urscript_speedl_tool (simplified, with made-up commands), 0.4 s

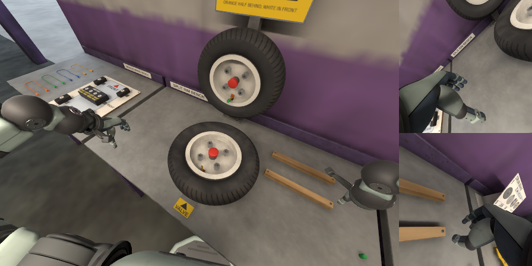R 502 538 156, 1 100 0, 97 -1 24, 18, tips 13 18 104, 13 61 105, 5 37 62, -8 34 56. L -295 437 354, -1 100 0, -22 -1 -98, 70, tips 13 2 105, 18 -81 105, 3 -81 105, -10 -81 102. Base. Camera 635, 0 76 65, 100 0 0

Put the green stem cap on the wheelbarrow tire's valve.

right: speedl(in_tool([-0.080, 0.133, 0.049, -0.01, -0.01, 0.41]), a=5)
right: rq_move(196)
right: set_thumb([0.000, 0.000, 0.000])
right: set_index([0.000, 0.000, 0.000])
right: set_middle([0.000, 0.000, 0.000])
right: set_ring([0.000, 0.000, 0.000])
left: speedl(in_tool([0.001, 0.000, 0.000, 0.00, 0.00, 0.00]), a=5)
left: rq_move(34)
left: set_thumb([0.000, 0.000, 0.000])
left: set_index([0.000, 0.000, 0.000])
left: set_middle([0.000, 0.000, 0.000])
left: set_ring([0.000, 0.000, 0.000])
set_base([0.000, 0.000, 0.000])
